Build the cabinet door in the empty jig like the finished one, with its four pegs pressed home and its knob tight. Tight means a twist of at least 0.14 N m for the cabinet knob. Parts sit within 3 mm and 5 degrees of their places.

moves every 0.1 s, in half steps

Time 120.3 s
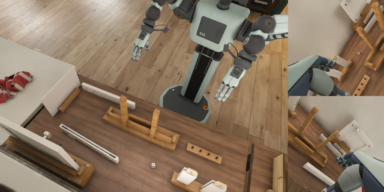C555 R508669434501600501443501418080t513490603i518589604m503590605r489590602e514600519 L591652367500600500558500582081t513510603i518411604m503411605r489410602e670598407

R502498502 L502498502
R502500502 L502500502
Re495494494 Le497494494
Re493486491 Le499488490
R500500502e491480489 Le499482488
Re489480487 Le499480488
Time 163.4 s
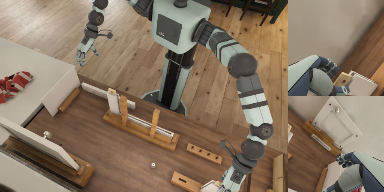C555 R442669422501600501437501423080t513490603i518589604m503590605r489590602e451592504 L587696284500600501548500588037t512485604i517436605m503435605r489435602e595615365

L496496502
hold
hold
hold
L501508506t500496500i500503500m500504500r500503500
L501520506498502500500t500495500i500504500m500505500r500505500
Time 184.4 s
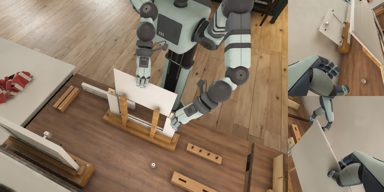C555 R510651370495600493497493400000t516538603i514550604m503547605r489546602e486583459 L545663334500600501594499535035t513484604i517437605m503437606r490437602e581577395

hold
hold
R500498502
hold
hold
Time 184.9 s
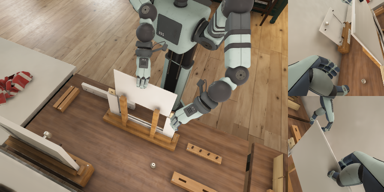C555 R510652370496600492498492400000t516538603i514550604m503547605r489546602e485583459 L545663334500600501594499535035t513484604i517437605m503437606r490437602e581577395

R500498504
R500500504
R500504504
R500506504
R500506504
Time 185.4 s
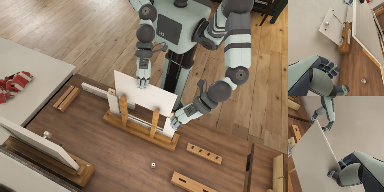C555 R511653369496600492498492400000t516538603i514550604m503547605r489546602e485583459 L545663334500600501594499535035t513484604i517437605m503437606r490437602e581577395

R500504504
hold
hold
hold
R498504504
R498512504498500498500
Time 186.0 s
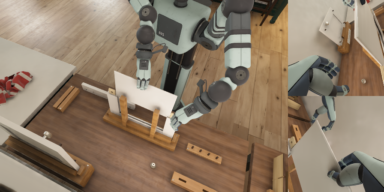C555 R511654370496600492498492400000t516538603i514550604m503547605r489546602e485584458 L545663334500600501594499535035t513484604i517437605m503437606r490437602e581577395

R496518504
R497520506500500498500
R497520506500500498500
R497522506498500496500
R496528504
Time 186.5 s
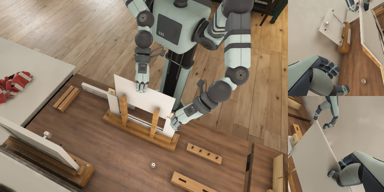C555 R510660370498600491498491400000t516538603i514550604m503547605r489546602e482586457 L545663334500600501594499535035t513484604i517437605m503437606r490437602e581577395

R496536504500500498500
R498542504500500498500
R499548506
R499558506
R498566504e487540471
